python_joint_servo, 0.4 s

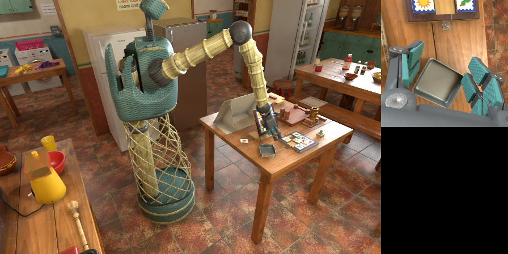R joints 127 28 -7 107 33 11 122, 739 -499 122, 40 -13 -91, -11 -99 9, 74. Torso joints 833. Base. Camera -65 -1597 1001, 18 83 -53, 97 -24 -5
arm.servo_j([2.212, 0.486, -0.118, 1.860, 0.581, 0.186, 2.126])
arm.gripper.move(0.074)
torso.move(0.833)
base.move(0.000, 0.000, 0.000)

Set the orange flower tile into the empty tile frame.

arm.servo_j([2.286, 0.606, -0.065, 2.109, 0.574, 0.400, 2.183])
arm.gripper.move(0.077)
torso.move(0.832)
